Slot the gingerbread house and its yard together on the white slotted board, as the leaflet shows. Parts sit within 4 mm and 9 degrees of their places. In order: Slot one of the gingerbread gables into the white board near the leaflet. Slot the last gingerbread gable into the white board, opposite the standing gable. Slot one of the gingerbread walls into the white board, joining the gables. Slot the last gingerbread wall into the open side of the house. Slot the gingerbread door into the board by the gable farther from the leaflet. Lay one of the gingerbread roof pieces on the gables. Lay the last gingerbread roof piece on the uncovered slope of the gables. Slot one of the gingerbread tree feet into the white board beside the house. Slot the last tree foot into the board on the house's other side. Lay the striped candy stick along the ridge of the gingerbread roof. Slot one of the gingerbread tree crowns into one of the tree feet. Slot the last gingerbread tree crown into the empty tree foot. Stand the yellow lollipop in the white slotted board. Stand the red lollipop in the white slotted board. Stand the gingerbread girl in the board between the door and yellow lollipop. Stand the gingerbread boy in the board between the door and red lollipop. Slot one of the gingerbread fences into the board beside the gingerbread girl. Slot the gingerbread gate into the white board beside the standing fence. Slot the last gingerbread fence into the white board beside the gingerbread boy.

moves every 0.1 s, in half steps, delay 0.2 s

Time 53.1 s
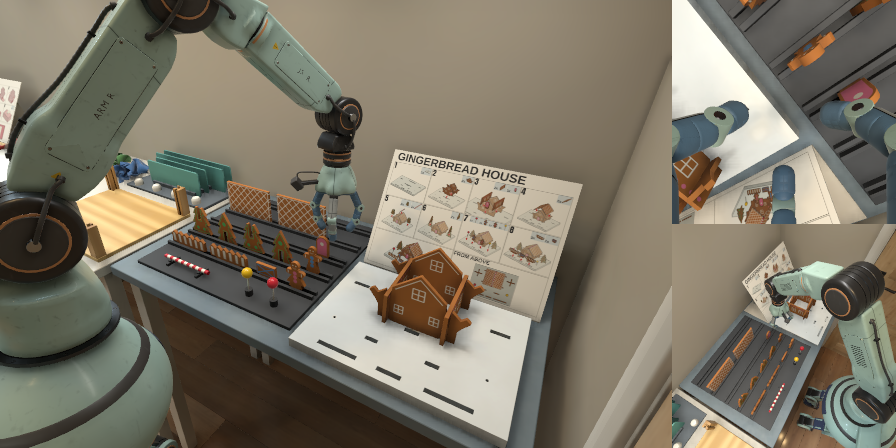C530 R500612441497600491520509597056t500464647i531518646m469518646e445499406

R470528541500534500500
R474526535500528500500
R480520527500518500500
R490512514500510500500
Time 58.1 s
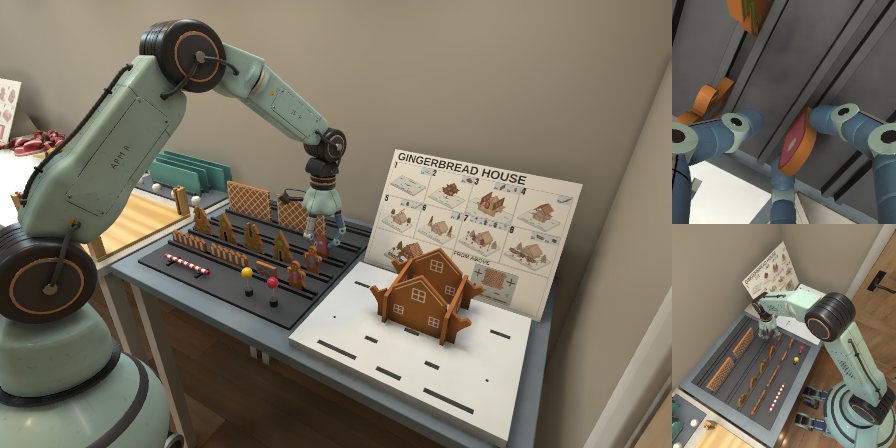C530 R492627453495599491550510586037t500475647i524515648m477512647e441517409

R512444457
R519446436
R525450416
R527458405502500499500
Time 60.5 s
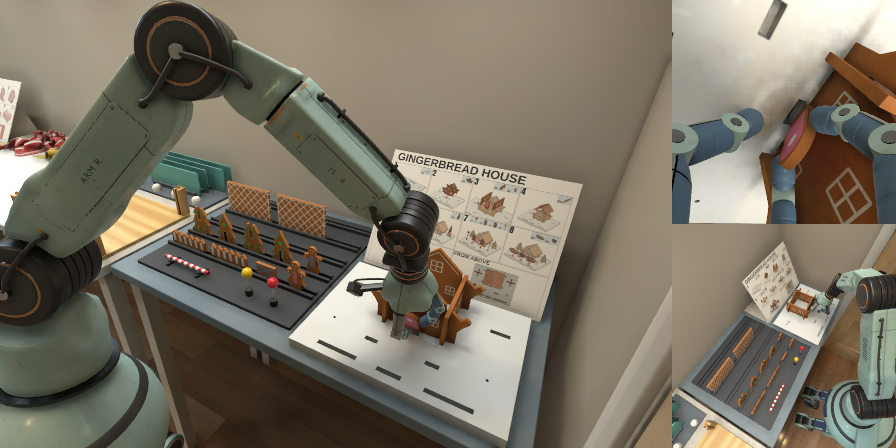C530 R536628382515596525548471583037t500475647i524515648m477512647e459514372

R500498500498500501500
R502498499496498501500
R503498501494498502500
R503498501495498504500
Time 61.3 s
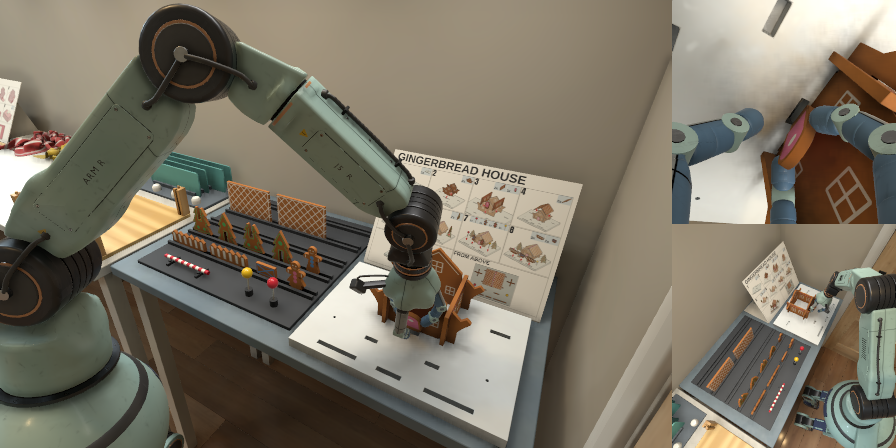C530 R537628382511597521547476585037t500475647i524515648m477512647e460515373

R499504498
R499504496
R498504494
R496504495
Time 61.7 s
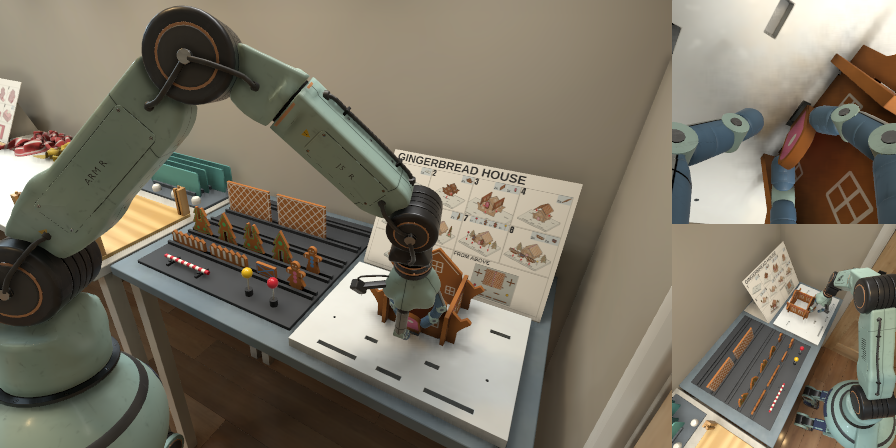C530 R537628382511597520547477585037t500475647i524515648m477512647e460516373

R497504499
R501504502
R501504504506500498500
R504504505509500495500
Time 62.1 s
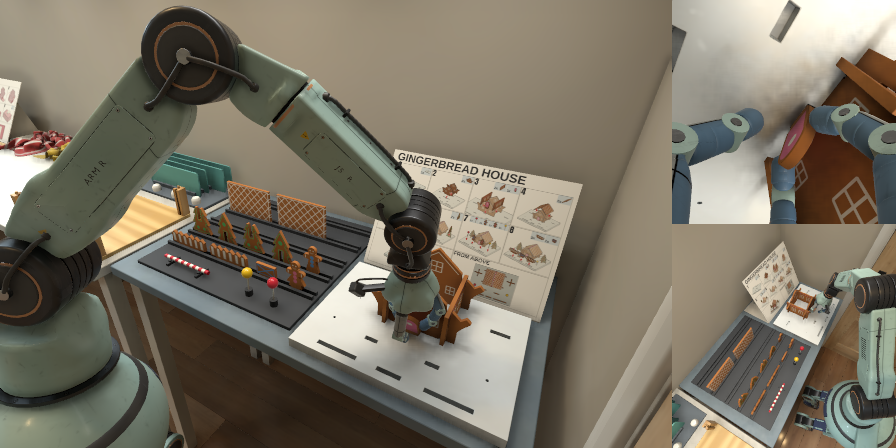C530 R536629381511597520547477585037t500475647i524515648m477512647e460516373

R505506507512500493500
R505506507512500493500
R505508507511500494500
R505510507509500495500
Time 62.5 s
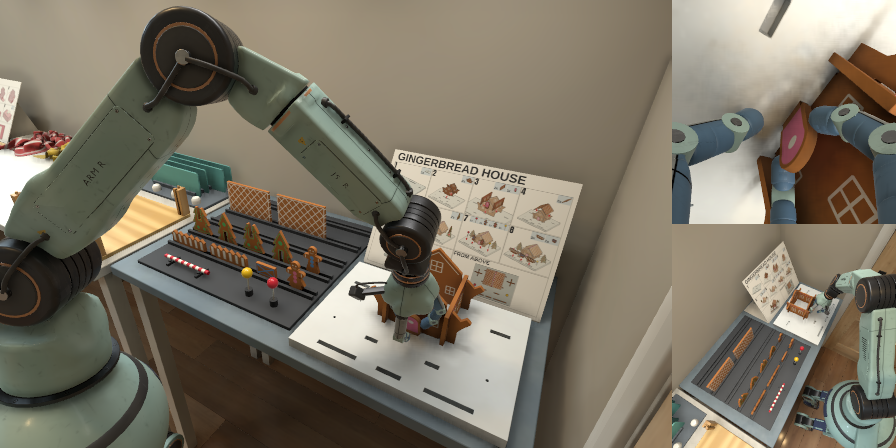C530 R537630383515595528546468583037t500475647i524515647m477512647e461516372

R503510508505500496500
R502508506
hold
hold
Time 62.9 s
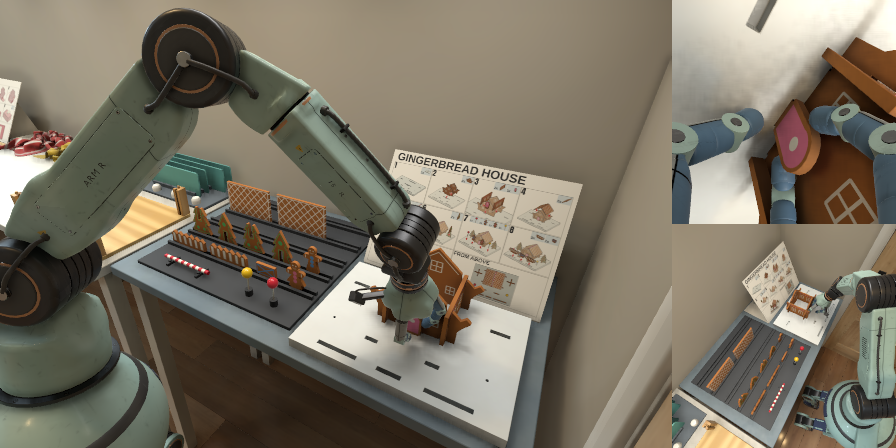C530 R538631384518593531544464582037t500475647i524515647m477512647e461516372

hold
Ri505503500m494503500
Ri506504500m495503499
hold
Ri504502500m495503499
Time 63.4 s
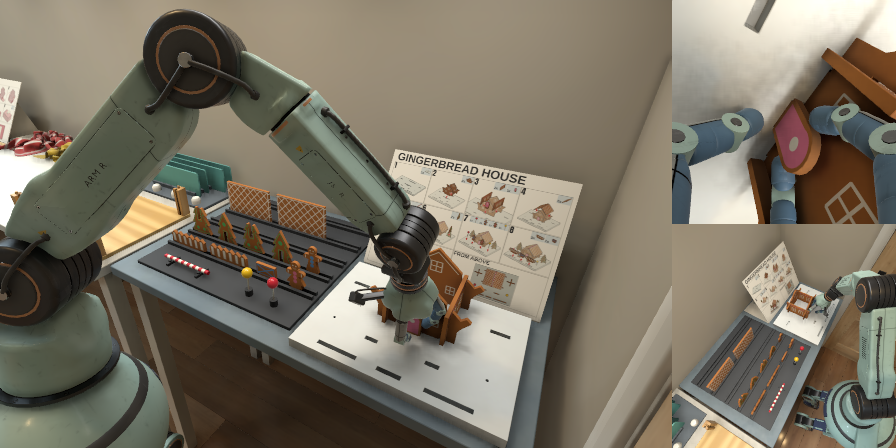C530 R538631384518593531544464582039t500475647i525516647m475513647e461516372

Ri500499500m493504500
Ri498499500m492505501
Rm494505502
Ri498499500m498504502
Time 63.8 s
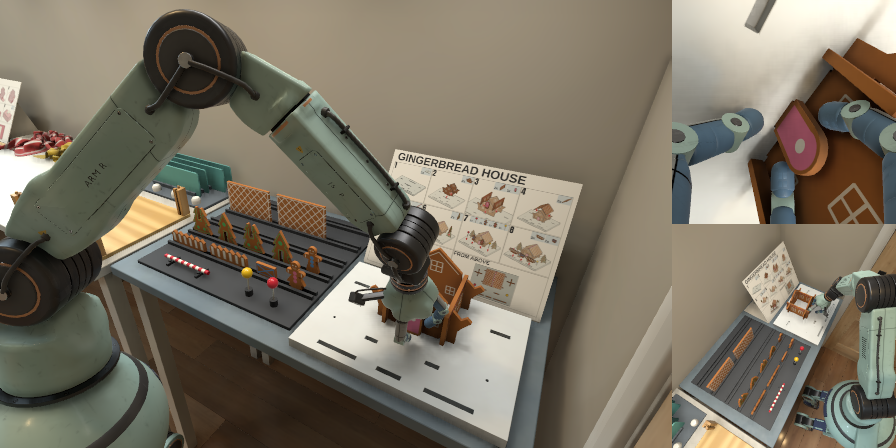C530 R538632384518593531544464582046t500475647i529518648m470515646e461516372

Rm502503502
Rm506502501
Rm508502501
Rm509501499
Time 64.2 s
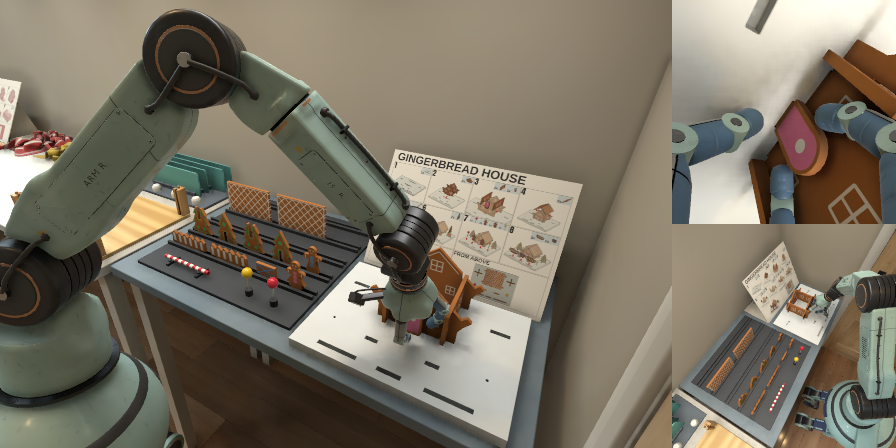C530 R538631384518593531545464582046t500475647i527517647m468517648e461516372

Rm508500498
Rm503500498
Rm497501498
R499500498m494500499
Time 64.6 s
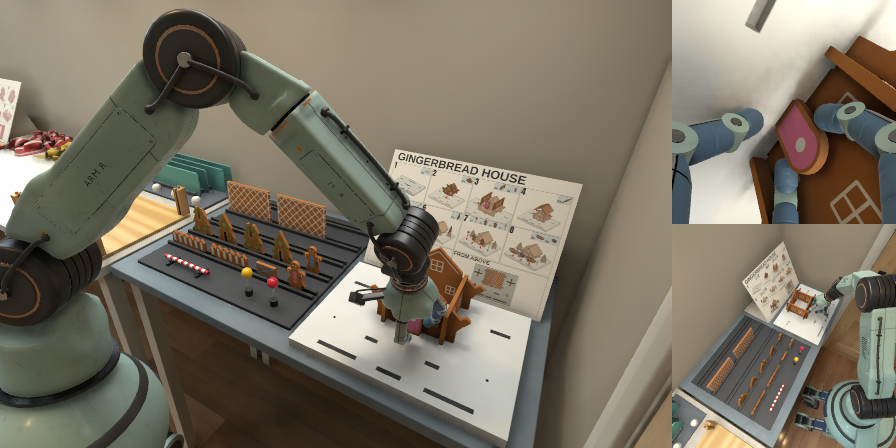C530 R538631384518593532545464582041t500475647i527517647m476516647e461516372

R498496494m492499500
R495488491m490500501
R491480488i501500500m497501501
R495470491m501502501
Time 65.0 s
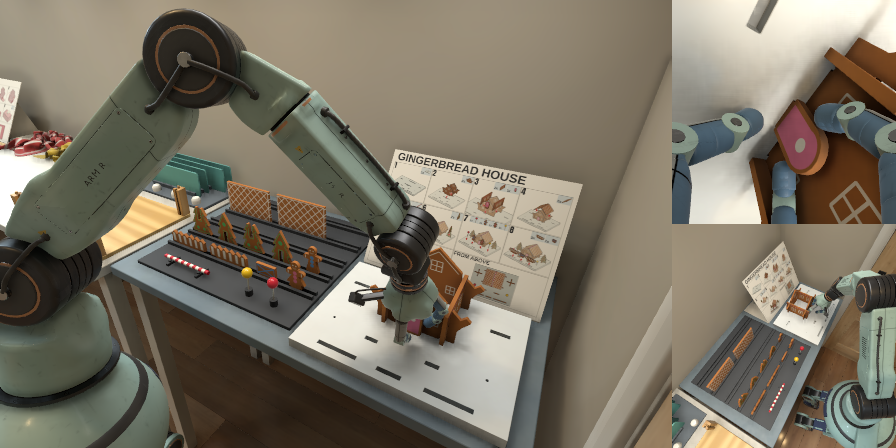C530 R538631384518593532544464582044t500475647i527517648m471515646e461516371

R499462496i502500499
R498462501
R492464503
R472466506
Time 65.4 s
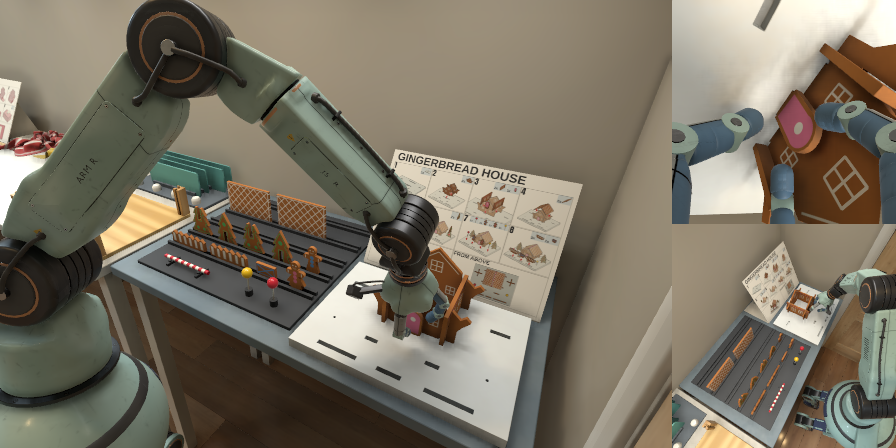C530 R537624382518593532544464582046t500475647i528517647m470517647e457512371

R450468514
R430470530
R418472545497500503500
R421474563493500505500
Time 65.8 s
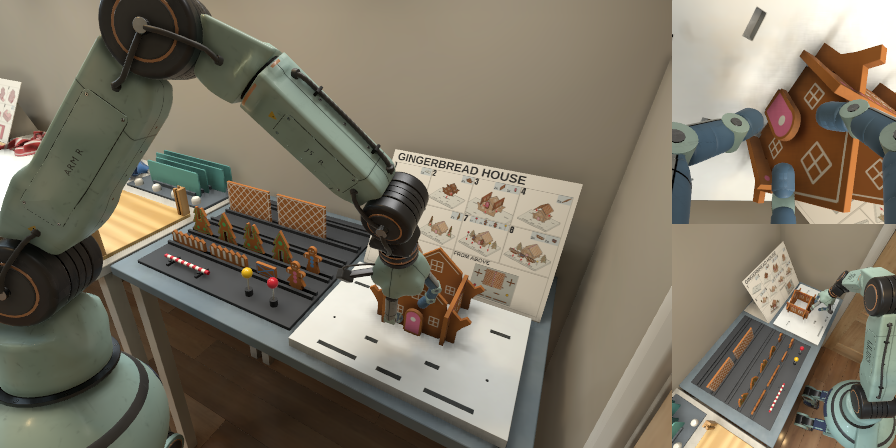C530 R529617384519593531544464582046t500475647i529517647m470517647e447505373

R430478577491500505500
R443480589490500508500
R454482596488500509500
R464484599488500509500
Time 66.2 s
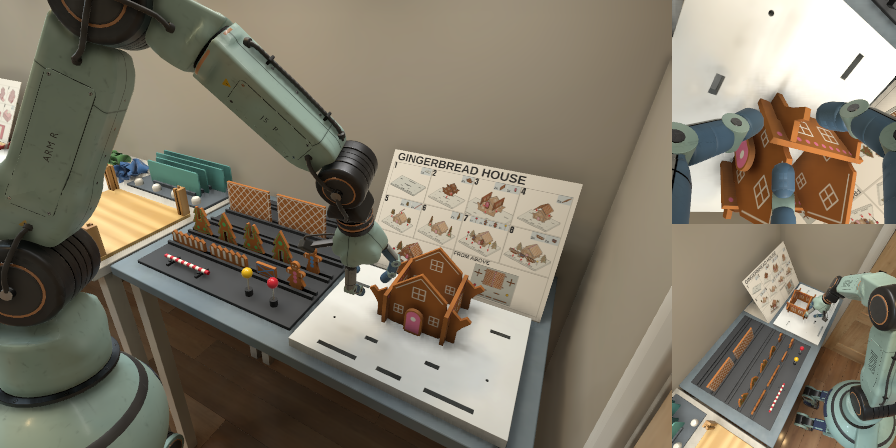C530 R513612399516595527546469583046t500475647i529517647m470517647e433499379

R467486602488500509500
R470488603488502509500
R471490602488502509500
R474492603490500508500
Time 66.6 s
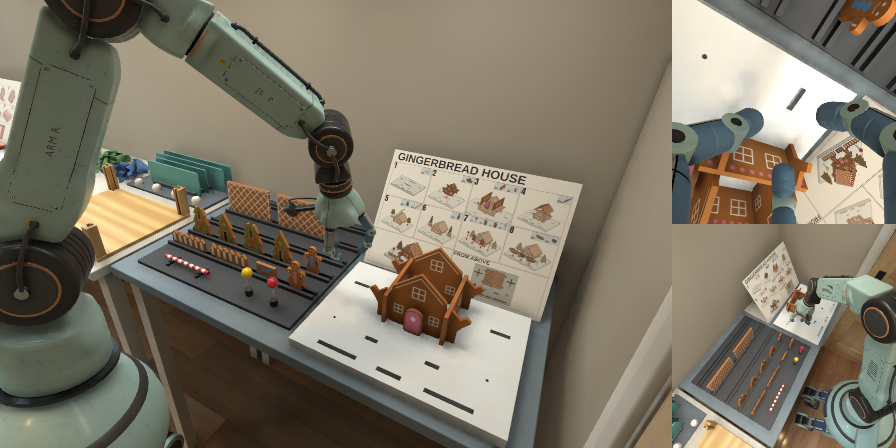C530 R505608420510598517547480586046t500475647i529517647m470517647e430500386

R472494604489500506500
R471496602489502506500
R470500603489502506500
R467502602490500508500
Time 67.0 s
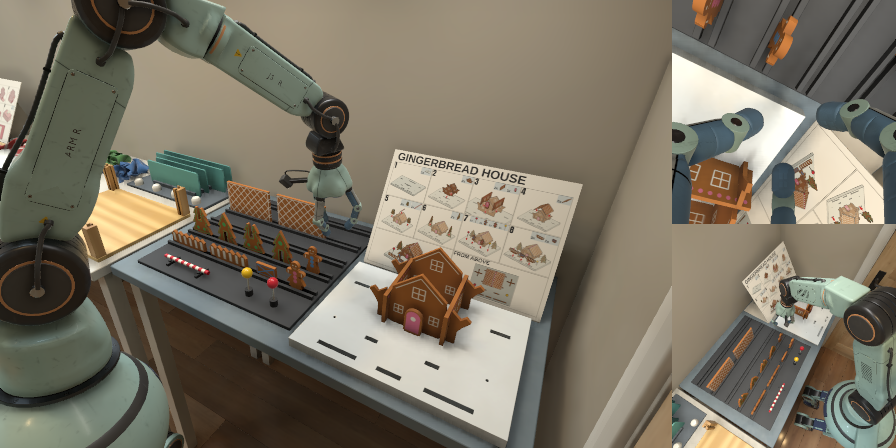C530 R498607442506600508549490587046t500475647i529517647m470517647e432504396

R465504602492500507500
R460506600495500504500
R457510597
R455510593
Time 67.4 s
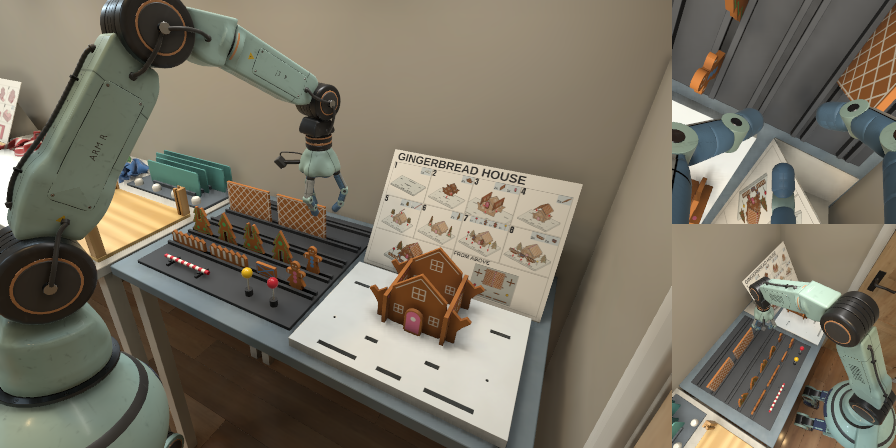C530 R491607464501600500550499587046t500475647i529517647m470517647e434512408

R456512589
R464512571
R472510551
R484504527
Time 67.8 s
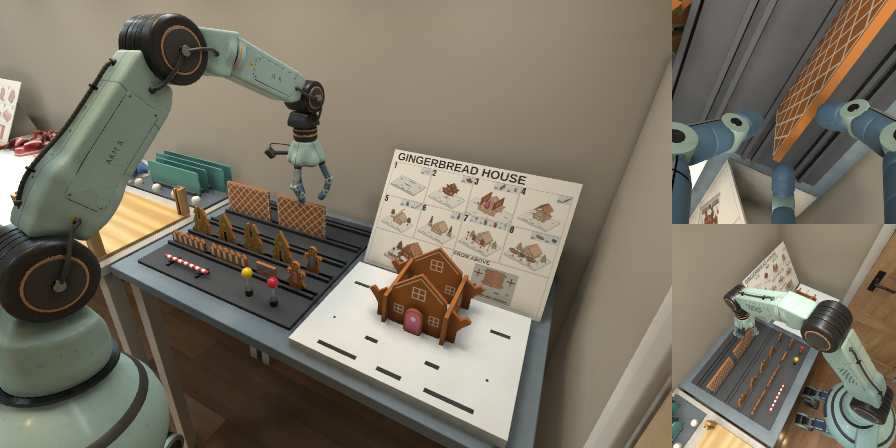C530 R481609484501600500550500587046t500475647i529517647m470517647e433519417

hold
hold
hold
hold
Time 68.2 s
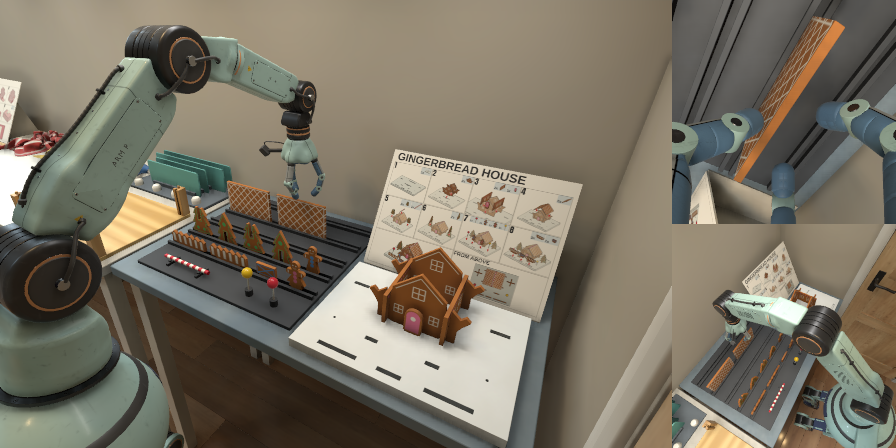C530 R478610489500600500550500587046t500475647i529517647m470517647e433521419

hold
R500500500
R497500503 B500498500
R493500505 B499496500
R491500505 B499494500
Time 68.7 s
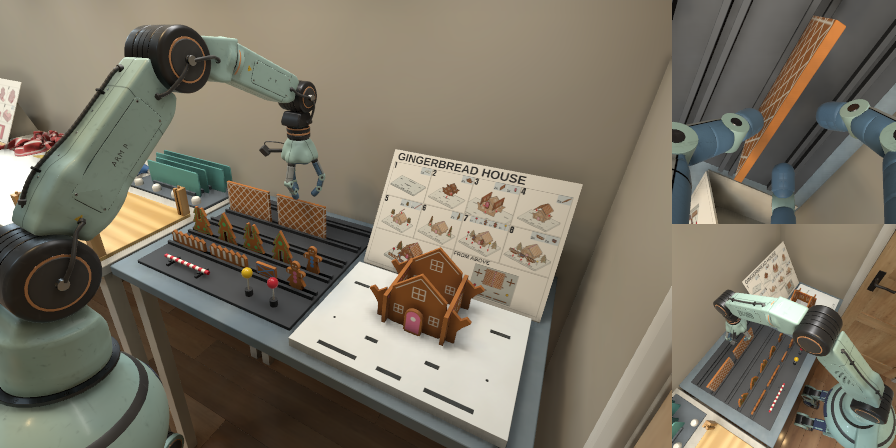C530 R478610489500600500550499587046t500475647i529517647m470517647e433521419

R489500506 B499493500
R486500509 B499492500
R483500511 B499490500
R479500512 B498488500
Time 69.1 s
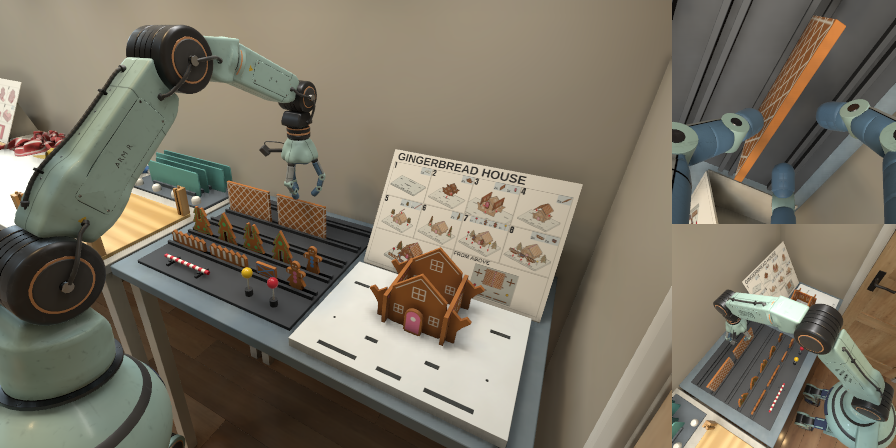C530 R479610489500600500550499587046t500475647i529517647m470517647e435521418

R479500512 B498487500
R477500513 B498486501
R474500516 B498485501
R474500516 B498485500
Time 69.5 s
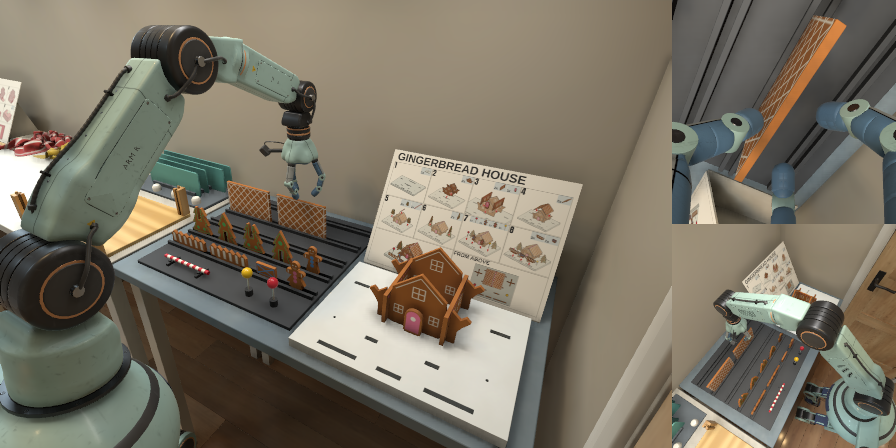C530 R478610489500600500550499587046t500475647i529517647m470517647e437520416

R474500516 B498485500
R472500517 B498484500
R474500516 B498484500
R472500517 B498484500
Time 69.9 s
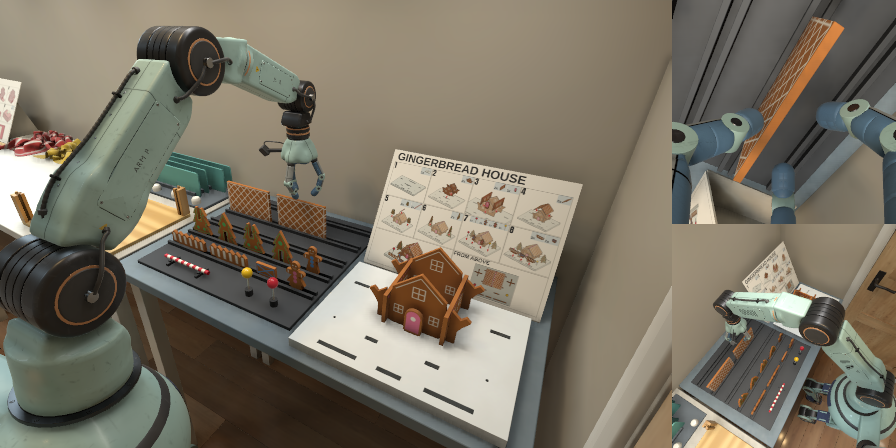C530 R478610489501600500550500587046t500475647i529517647m470517647e441521415

R472500517 B498484501
R474500516500502500500 B498485501
R478500515 B498486500
R477500513 B498487500
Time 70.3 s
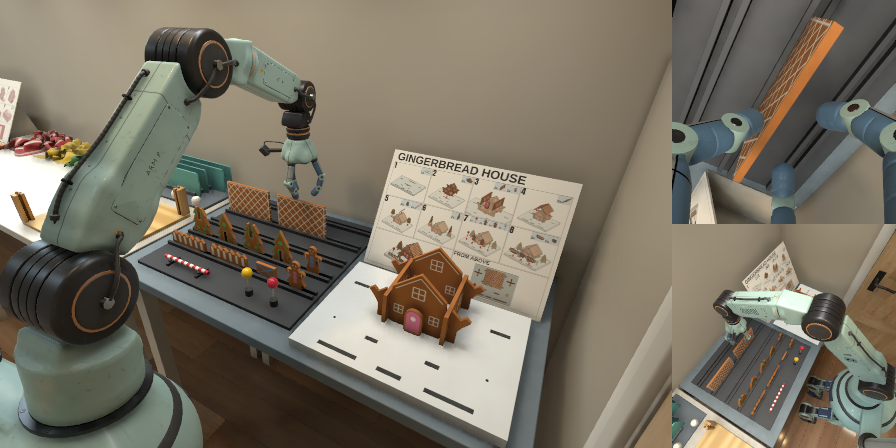C530 R478610489500600500550499587046t500475647i529517647m470517647e445521413

R479500512 B498488500
R481502511 B498489500
R484502510 B499491500
R488500507 B499492500
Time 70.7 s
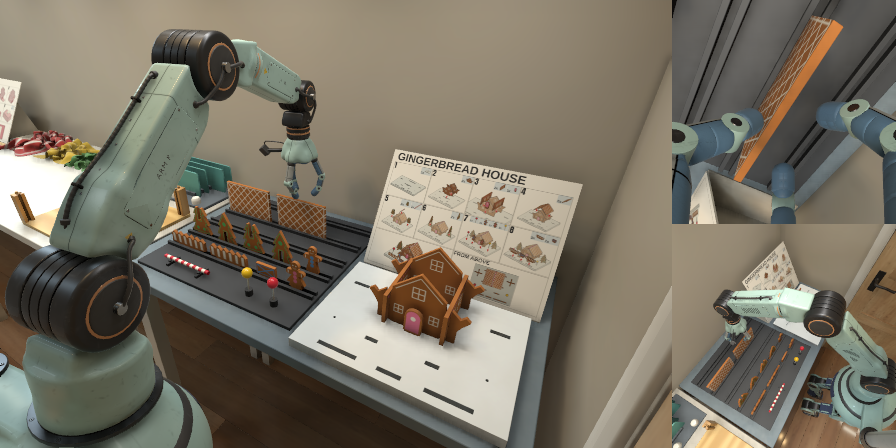C530 R478610489500600500550500587046t500475647i529517647m470517647e447522411

R489500506 B499494500
R493500505 B499496500
hold
R497500503
